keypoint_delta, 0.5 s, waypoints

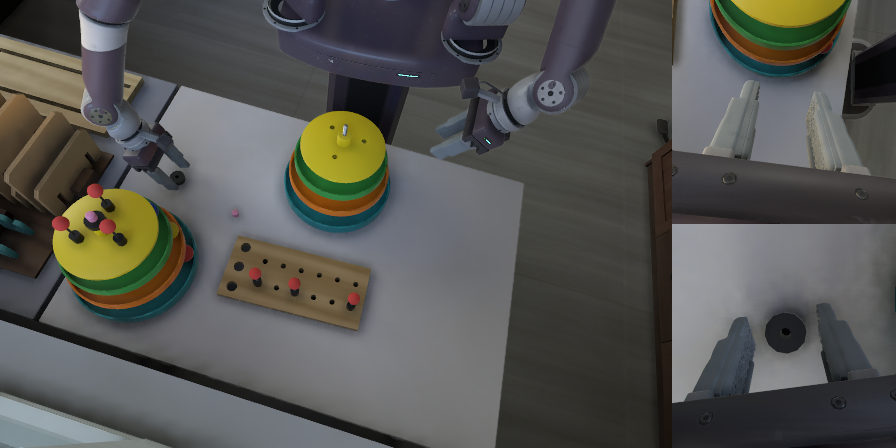R -300 860 523, 38 92 -9, -25 1 -97, 52. L 250 642 486, -51 85 16, 30 0 95, 40. Base. Camera 887, 7 90 43, 100 -8 0

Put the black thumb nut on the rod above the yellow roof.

R499509500493499471508499531 L500500500500500500500500500 B500500500
